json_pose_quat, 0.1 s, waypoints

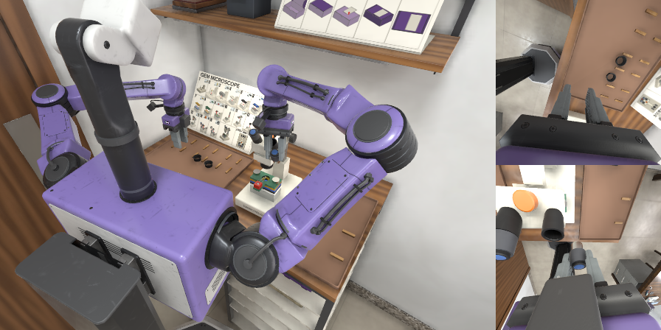R 415 -148 310, -11 -11 -99, 8 -99 10, 29. L 450 230 221, -1 0 -100, 100 0 -1, 30. Base. Camera -203 -354 812, 69 33 -64, 43 -90 0
{"right": {"position": [0.415, -0.148, 0.310], "rotation": [0.051, 0.996, 0.036, -0.058], "gripper": 0.029}, "left": {"position": [0.450, 0.230, 0.221], "rotation": [0.004, -0.708, -0.707, 0.003], "gripper": 0.030}, "base": [0.000, 0.000, 0.000]}

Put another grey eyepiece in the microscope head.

{"right": {"position": [0.440, -0.118, 0.349], "rotation": [0.064, 0.997, 0.037, 0.005], "gripper": 0.019}, "left": {"position": [0.449, 0.230, 0.221]}, "base": [0.000, 0.000, 0.001]}
